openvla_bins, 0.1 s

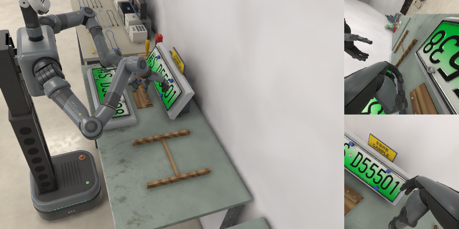R -92 -137 1502, -12 66 75, 92 -21 33, 80, tips 17 -2 124, 28 95 125, 6 95 125, -17 95 121. L -223 -151 1705, 31 58 75, -52 -55 65, 7, tips 17 -30 107, 25 -63 109, 6 -44 74, -13 -40 66. Base. Camera 1209, 9 -72 -69

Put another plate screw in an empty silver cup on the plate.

128 128 128 128 128 128 212 128 128 128 128 128 128 128 128 128 128 128 128 132 126 130 124 128 137 18 128 128 128 128 128 128 128 128 128 128 128 128 128 128 128
